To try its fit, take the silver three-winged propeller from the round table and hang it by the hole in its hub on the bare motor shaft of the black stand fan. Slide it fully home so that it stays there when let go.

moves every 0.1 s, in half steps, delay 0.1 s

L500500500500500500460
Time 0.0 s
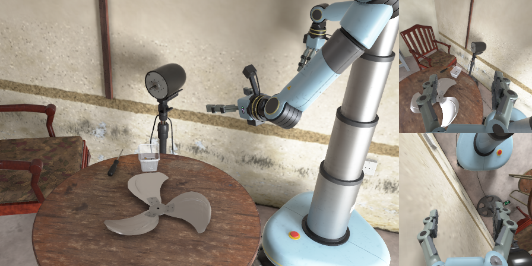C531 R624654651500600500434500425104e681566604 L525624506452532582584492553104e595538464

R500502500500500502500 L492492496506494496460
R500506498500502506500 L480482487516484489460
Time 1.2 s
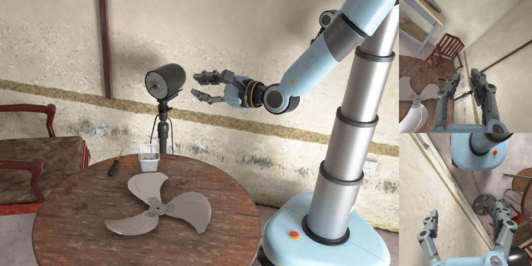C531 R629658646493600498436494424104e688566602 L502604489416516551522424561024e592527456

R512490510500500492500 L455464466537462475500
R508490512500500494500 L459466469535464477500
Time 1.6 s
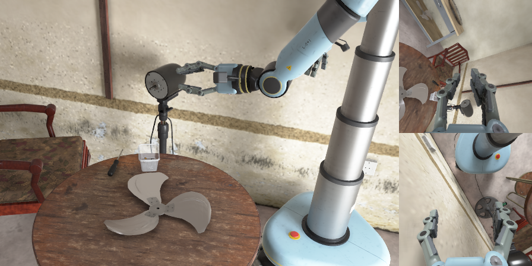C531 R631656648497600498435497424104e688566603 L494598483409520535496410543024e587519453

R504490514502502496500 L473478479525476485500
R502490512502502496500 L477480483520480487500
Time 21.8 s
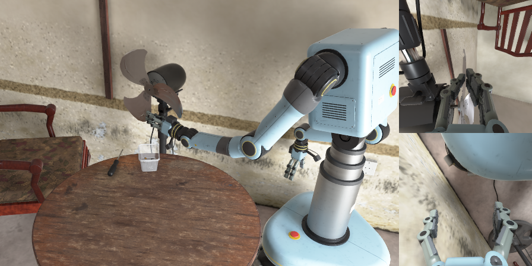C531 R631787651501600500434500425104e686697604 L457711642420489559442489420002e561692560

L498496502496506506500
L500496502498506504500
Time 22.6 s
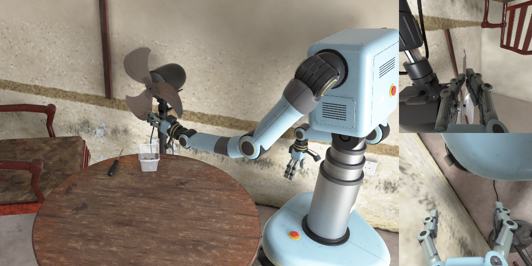C531 R631787651501600500434500425104e686697604 L457711644424489564438484423002e560691560

L506498506
L506498506
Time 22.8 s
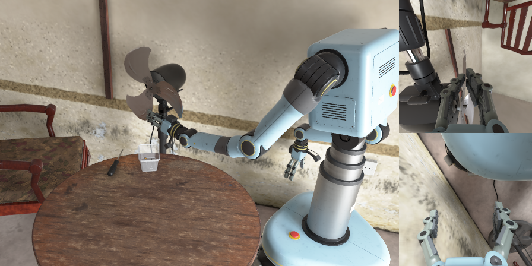C531 R631787651501600500434500425104e686697604 L458711644424489564438485423002e561691560

L500498500
R500500500
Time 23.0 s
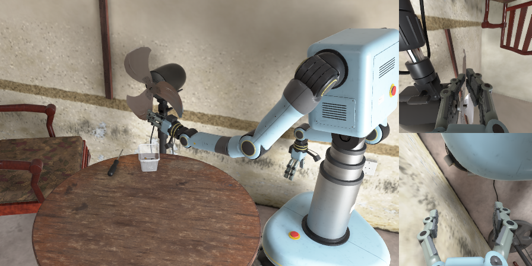C531 R631787651501600500434500425104e686697604 L458711644423489563438485423002e561691560

hold
hold
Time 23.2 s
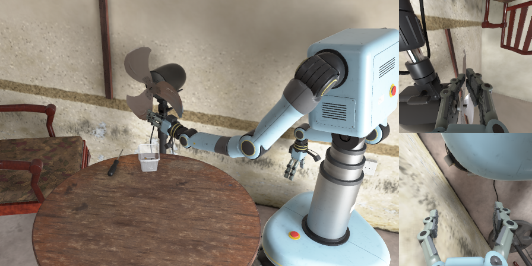C531 R631787651501600500434500425104e686697604 L458711644424489564438485423002e560691560

hold
L502498500
L502498502
L504498504498500504500
L506498508496500504500
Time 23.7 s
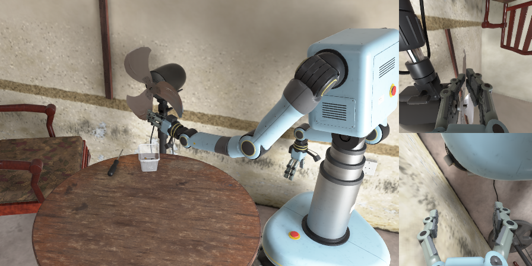C531 R631787651501600500434500425104e686697603 L458711644424489564438485423002e561691560

L508496508494500504500
L510496510494502506500
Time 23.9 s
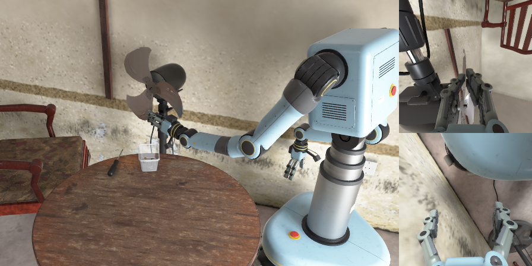C531 R631787651501600500434500425104e685697604 L458711644423489563438484423002e561691561

hold
L508496510496502504500
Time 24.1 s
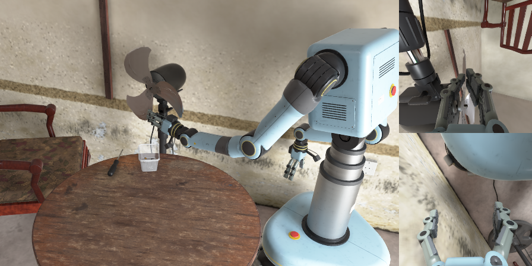C531 R631787651501600500434500425104e685697604 L458711644423489563439483423003e561692561

L508496510
hold
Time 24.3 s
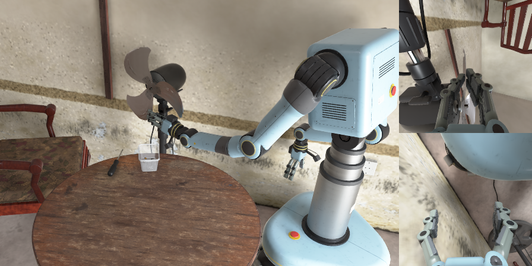C531 R631787651501600500434500425104e686697604 L458711644423489563439483423003e561691561

L506496508494502506500
L506496510492502508500
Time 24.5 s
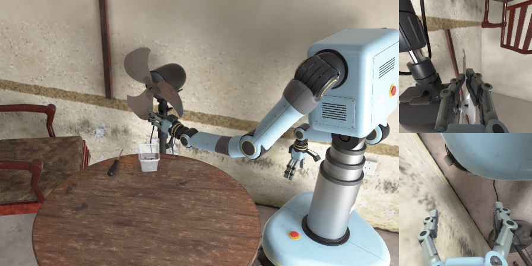C531 R631787651501600500434500425104e686697604 L458711645423489563439484423003e561691561

L506496508490502508500
L508496508
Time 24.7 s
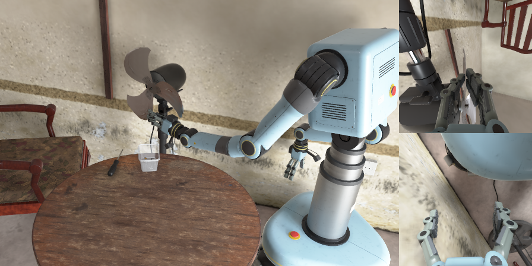C531 R631787651501600500434500425104e686697604 L458711645424489563439483423003e561691561

hold
hold
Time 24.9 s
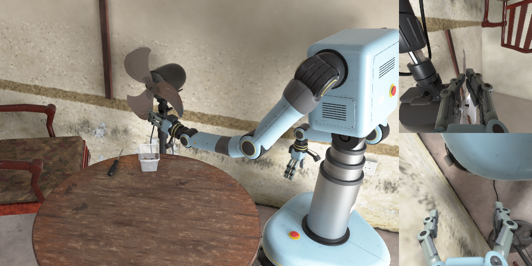C531 R631787651501600500434500425104e686697604 L458711645424489564439482423003e561692561

L502496504496502504500
L498496498500502502500
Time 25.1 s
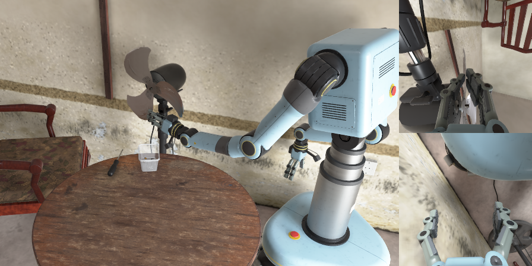C531 R631787651501600500434500425104e686697604 L458711645424489564439481423003e561692561

L496496496502500500500
L496496494504500498500
